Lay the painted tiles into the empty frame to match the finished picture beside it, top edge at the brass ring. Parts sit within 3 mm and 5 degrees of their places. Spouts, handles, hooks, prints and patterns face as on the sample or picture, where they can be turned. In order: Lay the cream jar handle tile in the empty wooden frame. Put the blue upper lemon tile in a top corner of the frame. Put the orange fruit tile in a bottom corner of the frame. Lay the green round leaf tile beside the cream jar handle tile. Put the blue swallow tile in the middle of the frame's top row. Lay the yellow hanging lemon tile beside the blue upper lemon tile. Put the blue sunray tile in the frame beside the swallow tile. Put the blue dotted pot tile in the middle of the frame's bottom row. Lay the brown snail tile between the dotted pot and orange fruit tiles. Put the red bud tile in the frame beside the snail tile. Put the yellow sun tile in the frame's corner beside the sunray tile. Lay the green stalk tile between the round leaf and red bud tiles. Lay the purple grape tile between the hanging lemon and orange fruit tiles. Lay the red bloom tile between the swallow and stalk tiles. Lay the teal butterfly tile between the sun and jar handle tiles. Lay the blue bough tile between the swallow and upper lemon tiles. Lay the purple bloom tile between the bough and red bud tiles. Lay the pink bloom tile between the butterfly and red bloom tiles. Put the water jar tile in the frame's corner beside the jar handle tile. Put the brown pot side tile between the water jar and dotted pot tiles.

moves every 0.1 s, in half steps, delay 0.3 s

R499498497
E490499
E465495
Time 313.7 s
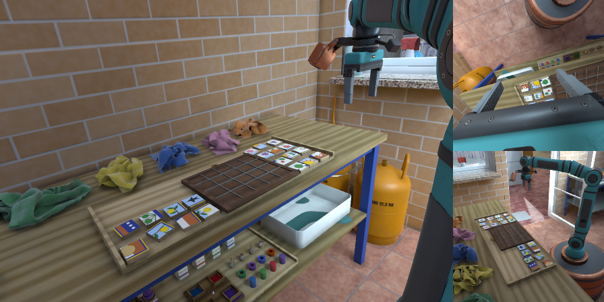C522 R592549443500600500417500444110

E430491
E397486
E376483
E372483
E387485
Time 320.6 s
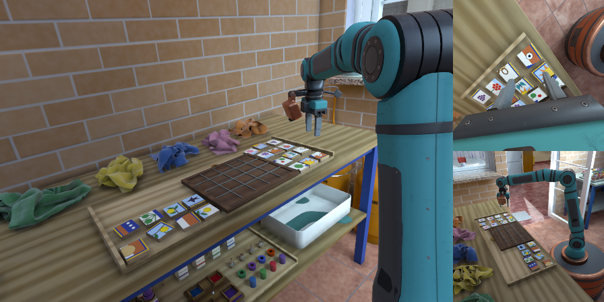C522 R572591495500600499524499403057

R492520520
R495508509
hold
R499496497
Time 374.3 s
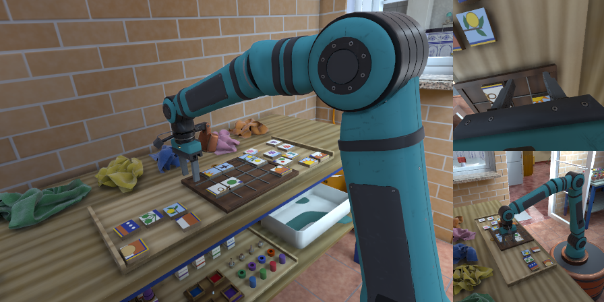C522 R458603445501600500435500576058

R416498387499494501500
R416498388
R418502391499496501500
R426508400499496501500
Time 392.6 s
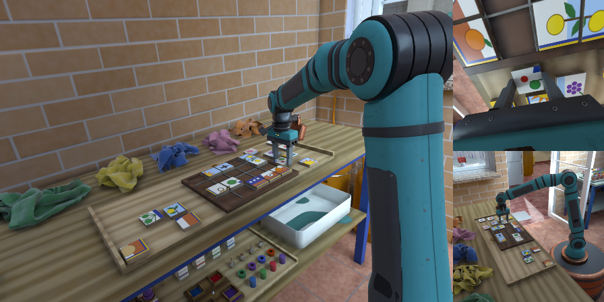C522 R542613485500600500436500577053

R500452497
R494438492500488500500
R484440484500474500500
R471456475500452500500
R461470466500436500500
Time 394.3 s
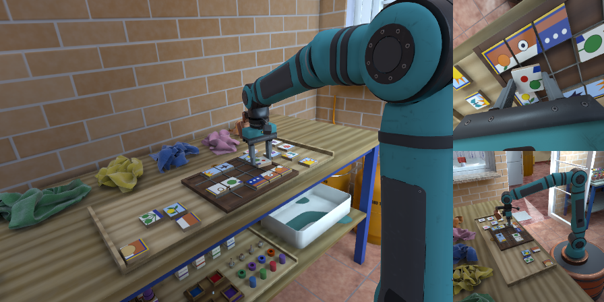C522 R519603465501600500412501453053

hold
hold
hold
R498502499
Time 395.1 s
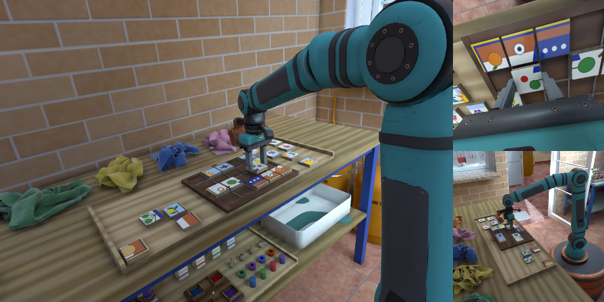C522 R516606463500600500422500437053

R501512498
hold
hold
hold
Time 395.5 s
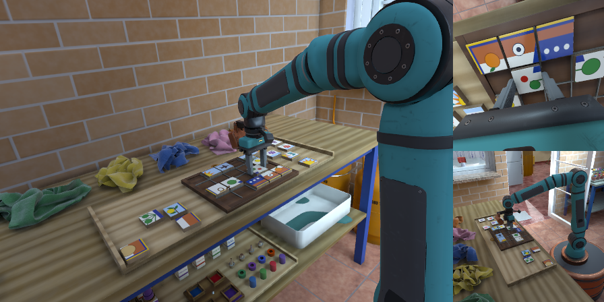C522 R516609463500600500422500437053

R500498497500502500510
R500498497500502500505
hold
hold
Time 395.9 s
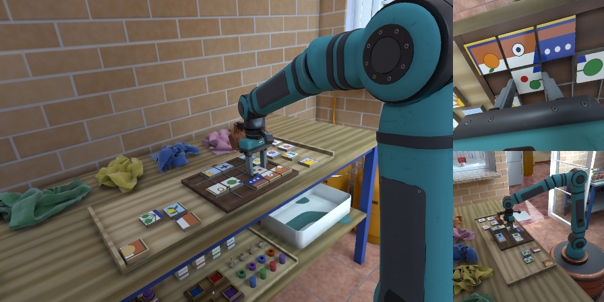C522 R516610463500600500422500437054

R501490498
R501476498502498501500
R509466502
R522464508
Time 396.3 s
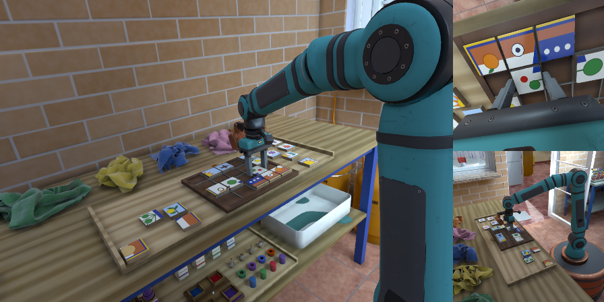C522 R516610463500600500422500438058

R550470518
R578478528
R605486536
R622494543
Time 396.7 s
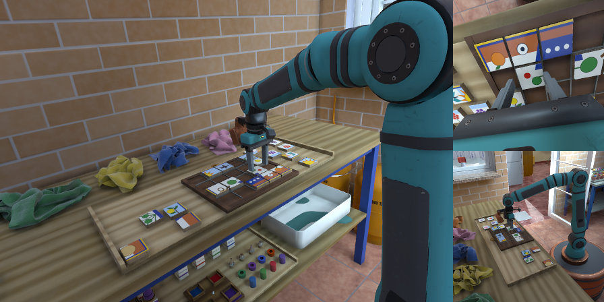C522 R518605463500600500422500437058

R631498548
R636500549
R630502546
R617510541
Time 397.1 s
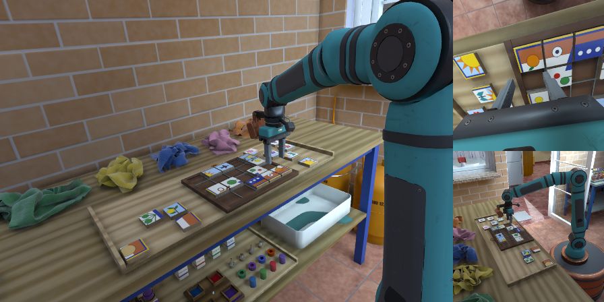C522 R533603469499600500422500437058

R596518531500498497500
R569524523
R543520514
R519512505
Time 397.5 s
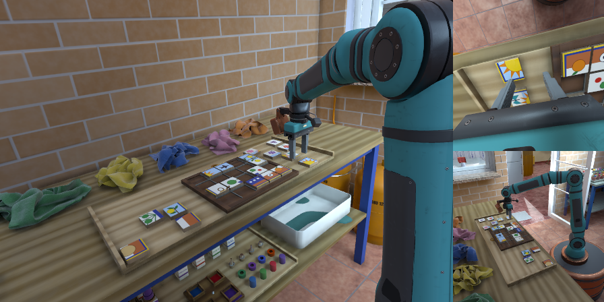C522 R558604478499600500422499437058

R507504501
hold
hold
hold
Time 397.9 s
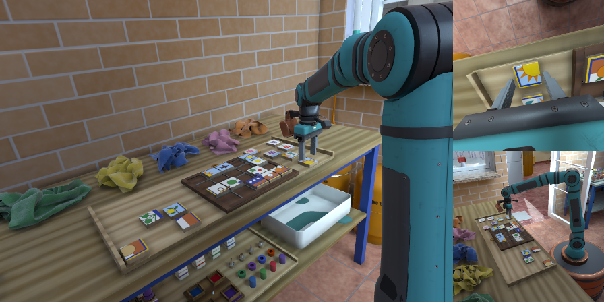C522 R565608481500600500423500436058

R500508497
R500520497
R500524497
R500520497
R500512497
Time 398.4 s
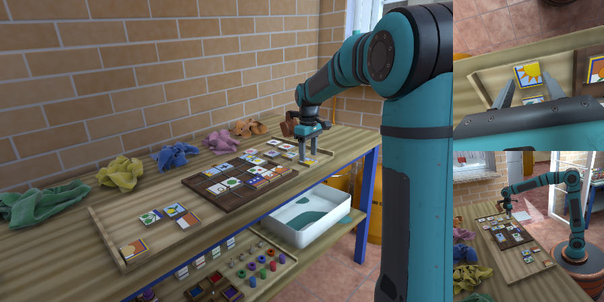C522 R566609481500600500423500436058

hold
hold
R500498497502500501488
hold
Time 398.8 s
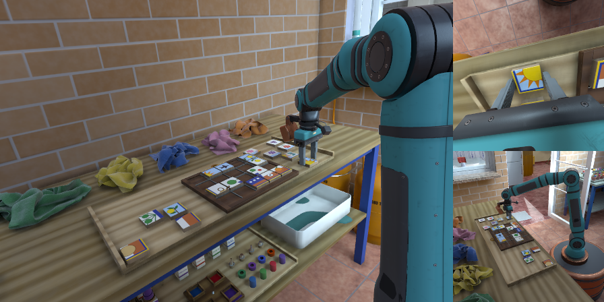C522 R566613481500600500423500436058

hold
hold
R500494497
R500474497
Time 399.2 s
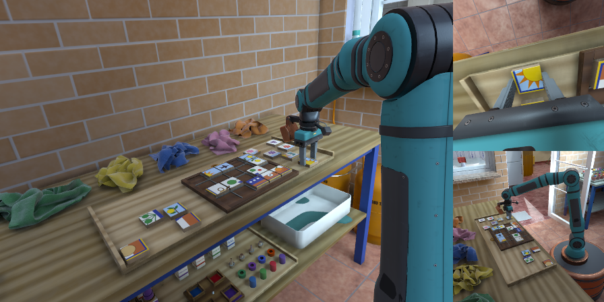C522 R566613481500600500423500436053

R497452497500498500490
R481438495500492500500
R462442489500484500500
R431456483500472500500
R405470477500460500500
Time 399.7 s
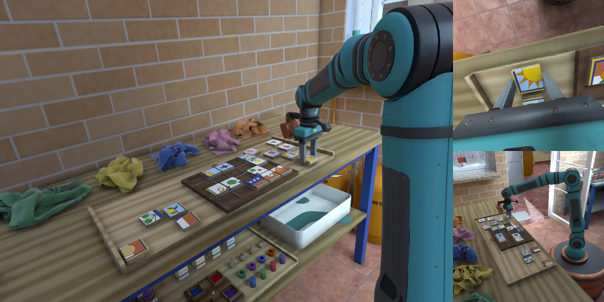C522 R566608481500600500423500436053

R378484470500448500500
R366492467500442500500
R358496465500438500500
R356498465498438501500
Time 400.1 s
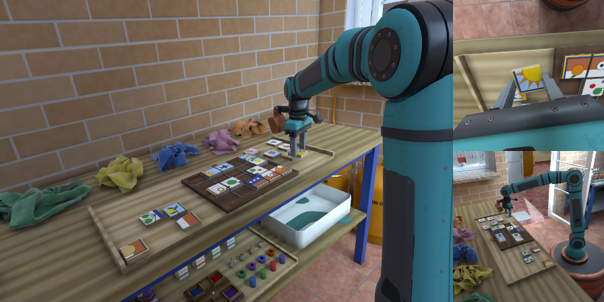C522 R553601478500600500436500423053

R355498465499436503500
R356498465499436503500
R356498465501438502500
R356498464500438500500
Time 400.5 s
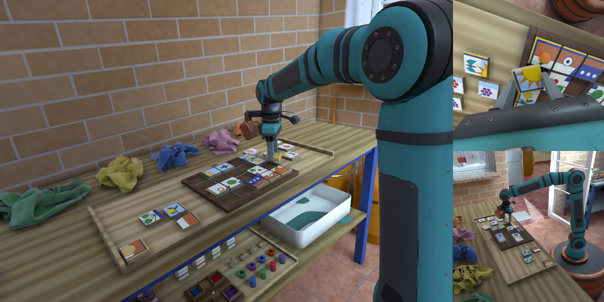C522 R529601473501600500469500405053

R355498465500438500500
R355498466498436502500
R355498465500438502500
R358502466500438502500
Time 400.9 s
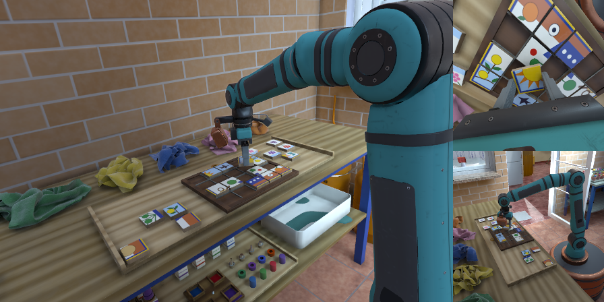C522 R504601467501600500506500400053

R369506469499444502500
R387512474499450502500
R415520480499462502500
R440522486499474502500
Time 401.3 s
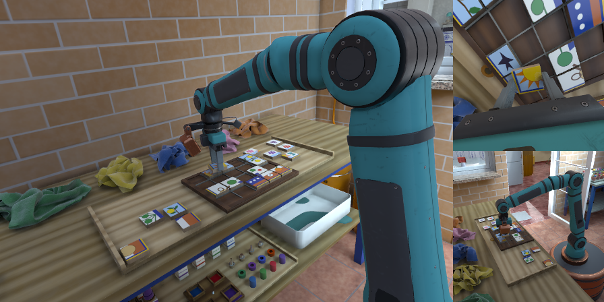C522 R479601461501600500543500410053

R467516491499486502500
hold
hold
hold
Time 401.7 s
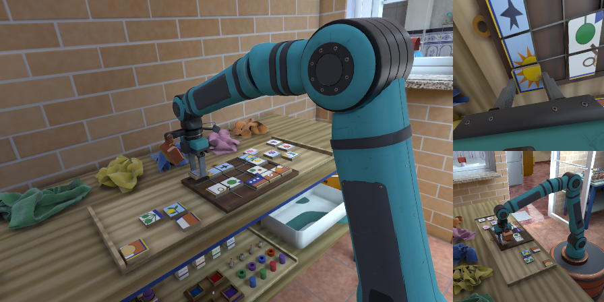C522 R464605458500600500562500421053

hold
hold
R503498500
R504498501
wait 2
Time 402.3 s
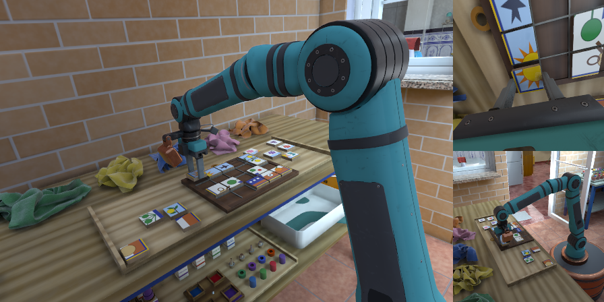C522 R463606458500600500563500422053

hold
R501502498
R501508498
R501512498
R501512498
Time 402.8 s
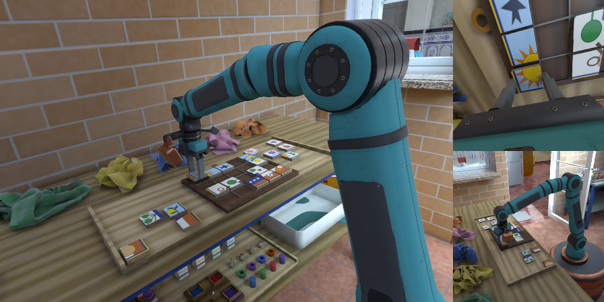C522 R463606458500600499563500422053

R501512498
R501510498
R501506498
hold
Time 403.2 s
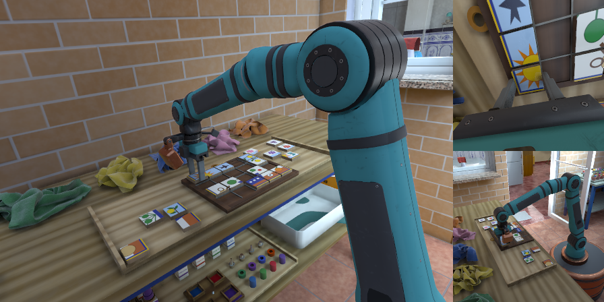C522 R463608458500600499563500422053

hold
R501498498500500500510
R501498498500500500505
R501496498
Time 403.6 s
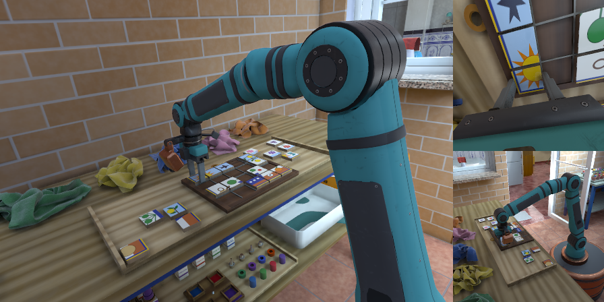C522 R463610458500600500563500422053

R501484498
R500470497
R493464484
R481466464
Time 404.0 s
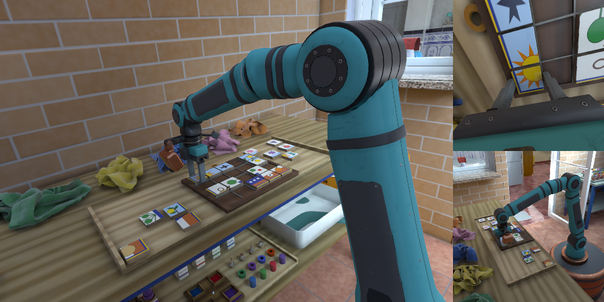C522 R463610458500600500563500422058

R464474433500498500500
R449482407
R437490384500498500500
R429494372500498500500
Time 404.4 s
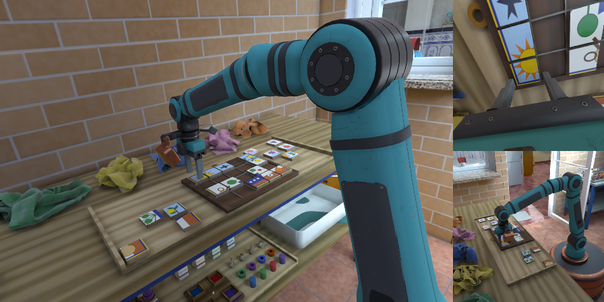C522 R461604454500600500563500422058

R426498364500496500500
R426500363
R433508374
R443516391499498502500
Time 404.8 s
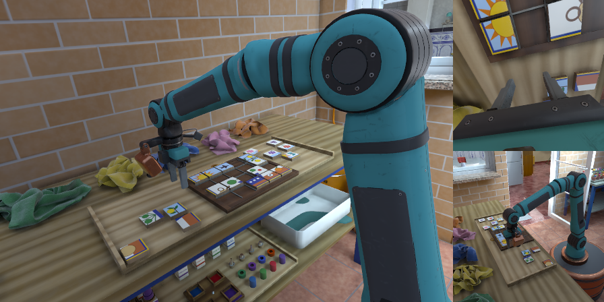C522 R450603435500600500564500423058

R457524418
R470526443
R483518467
hold
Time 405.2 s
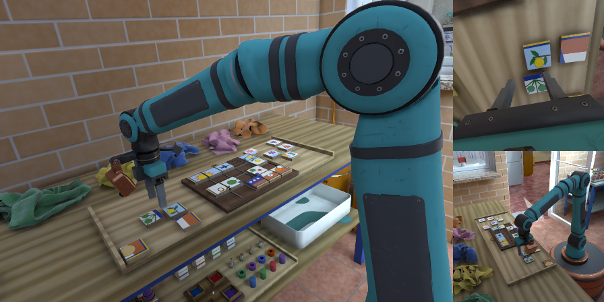C522 R440604415501600500565500424058

hold
hold
hold
hold
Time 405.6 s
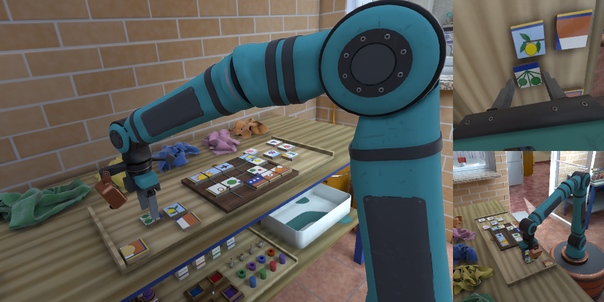C522 R435608408500600500565500424058

R503506500
R503516500
R503520500
R502516501
R503508500
R503504500
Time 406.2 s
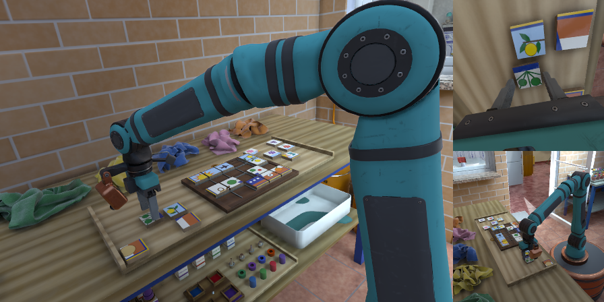C522 R435609408500600500565500424058

hold
hold
hold
R501498498500500500488
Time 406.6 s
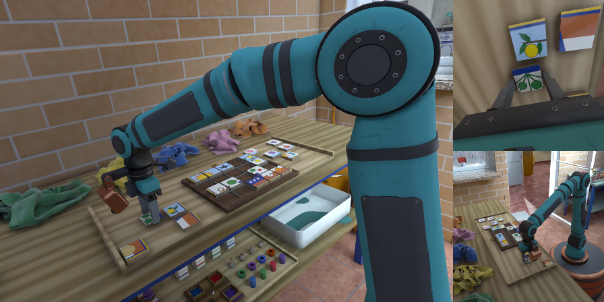C522 R435612408500600500565500424058

hold
hold
hold
R503494500
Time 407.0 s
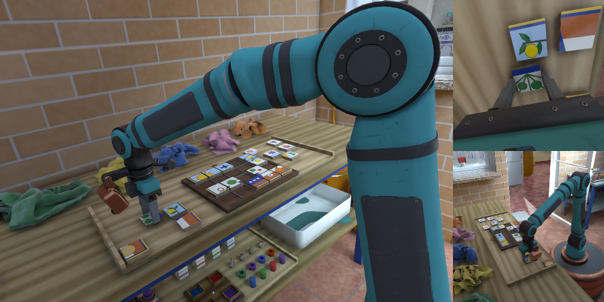C522 R435612408500600500565500424054

R503476500
R504456501500500500490
R518442510500510500500
R536446523502522501500
R563458540500540500500
R587472555500556500500
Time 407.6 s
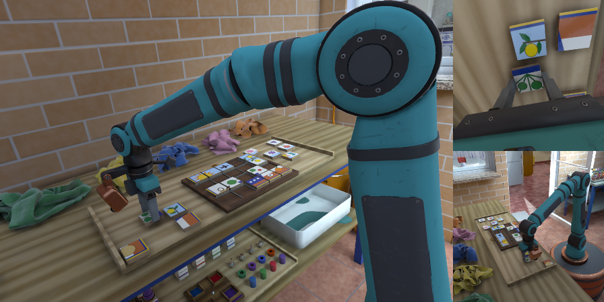C522 R435610408500600500565500424053

R609484570500570500500
R623492578500580500500
R630496583503584499500
R630498583501586498500
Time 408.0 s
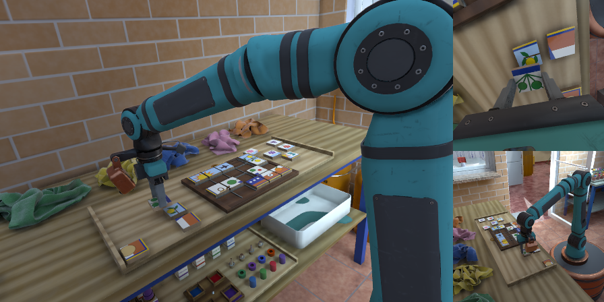C522 R444602414500600500549500413053

R631498584502586498500
R631498584502586498500
R631498585502586498500
R628500583501584498500
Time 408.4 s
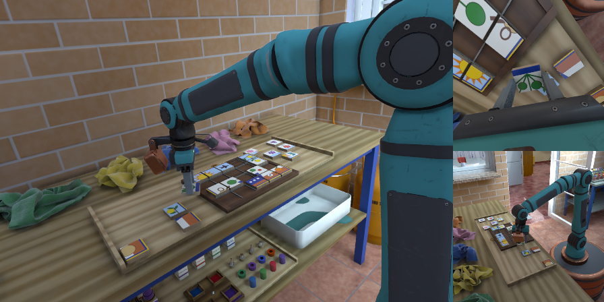C522 R465601428499600499501499400053

R618504576502576499500
R602510564502566499500
R580516549502550499500
R555518534500536497500
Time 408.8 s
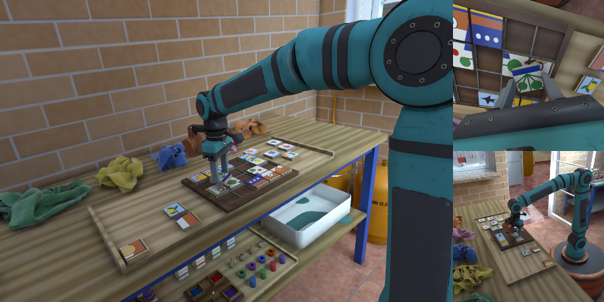C522 R488601443499600499451499413053

R530514518501520499500
R512506508
R503500500
hold
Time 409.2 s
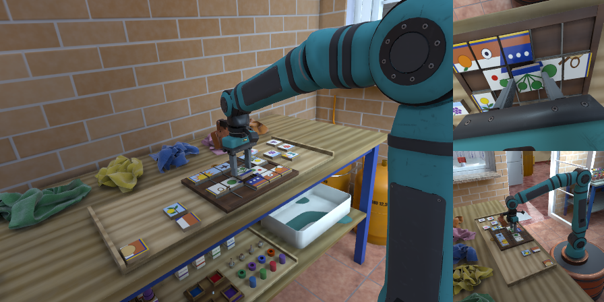C522 R503604452500600500425500434053

hold
hold
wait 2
R498496499
hold
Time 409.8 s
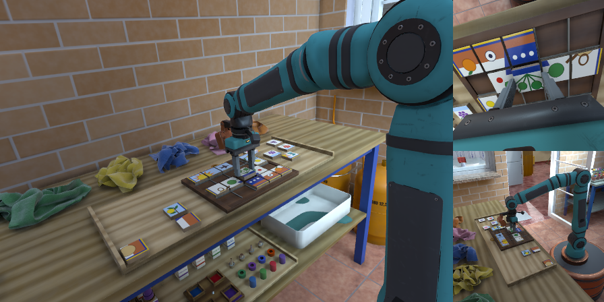C522 R505605453500600500422500437053

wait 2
R500502497
R500506497
R500510497
R501512498
R501510498
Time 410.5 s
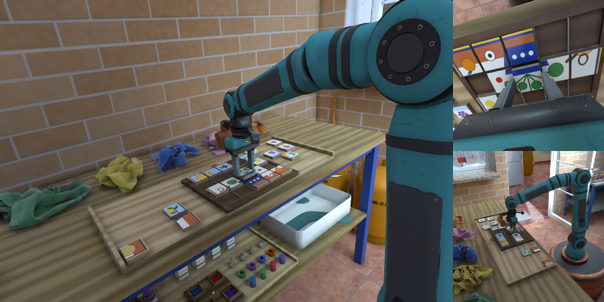C522 R504605453500600500422500437053

R501510498
hold
hold
hold
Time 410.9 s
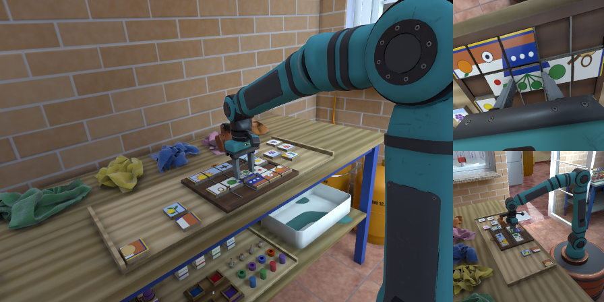C522 R504608453500600500422500437053

R501498498500500500510
R501498498500500500505
hold
hold
hold
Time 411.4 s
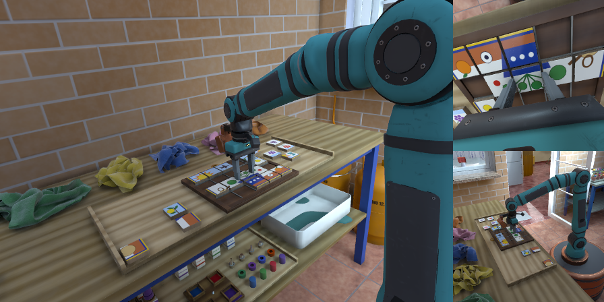C522 R505608453500600500422500437057

R500488497
R500476500500502500500
R506470515500508500500
R515472535500518500500
R531482565500532500500
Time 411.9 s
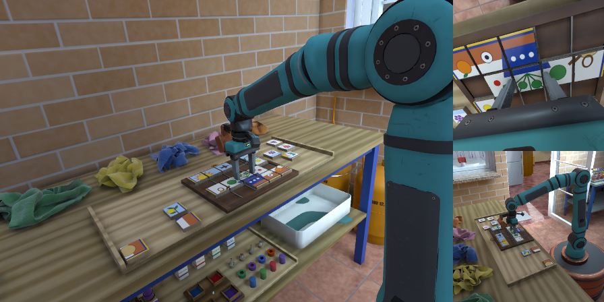C522 R505608453500600500422500437058

R542488588500546500500
R553492612500558500500
R557496626500566500500
R563498633501570498500
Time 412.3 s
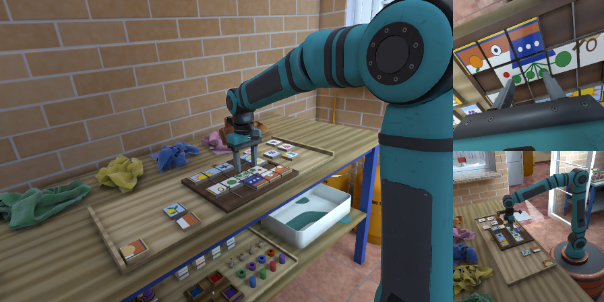C522 R507604459500600500417500445058

R563498634501570498500
R563498636502570498500
R561498635502570500500
R561498636502570498500
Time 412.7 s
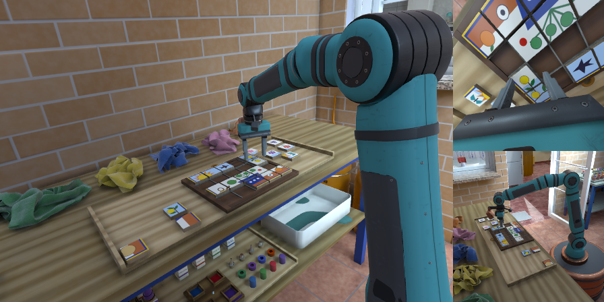C522 R516603480499600499402499479058

R561498634500570498500
R561498634502570498500
R561500631502570499500
R554506620502562499500
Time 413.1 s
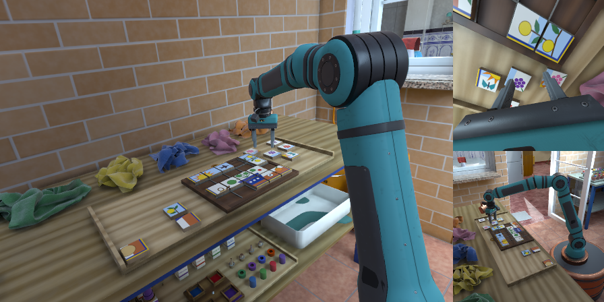C522 R528603507500600500404500527058

R547514605502554499500
R536522578502540499500
R525524553502530499500
R513516527
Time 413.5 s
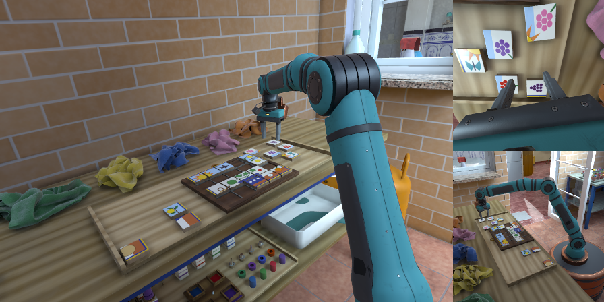C522 R539604530500600500422500563058

hold
hold
R500496497500500500500
hold
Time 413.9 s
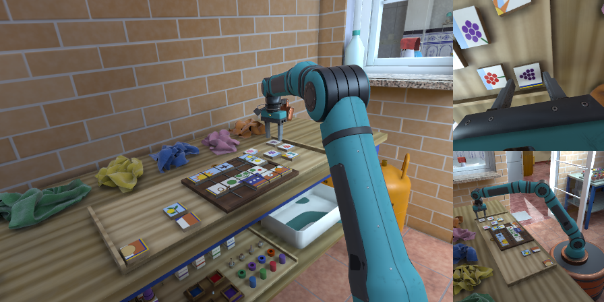C522 R543608539500600500434500575058

hold
R500506497
R500514497
R500520497
R500516497
